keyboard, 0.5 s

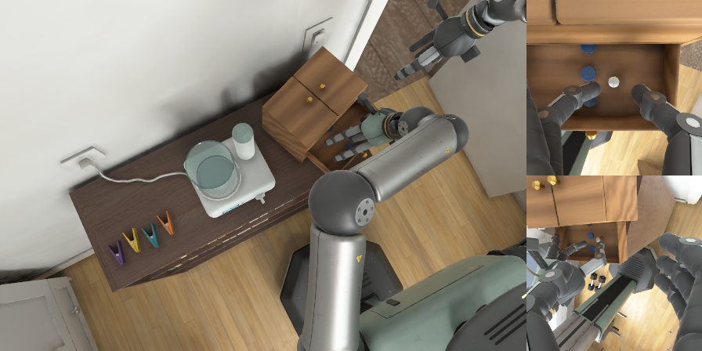R 332 888 414, -48 87 -13, 62 44 65, 85, tips 0 -52 145, 23 50 147, 0 50 147, -23 50 147. L 238 1029 310, -31 91 27, 74 5 67, 30, tips 0 26 145, 23 -92 138, 0 -21 146, -23 -98 134. Camera 2208, 0 98 18, 100 0 0

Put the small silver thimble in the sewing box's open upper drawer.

L> a1 r74 s41 z25 thumb 0 11 0 index 0 -2 -1 middle 0 -11 0 ring 0 -2 -1
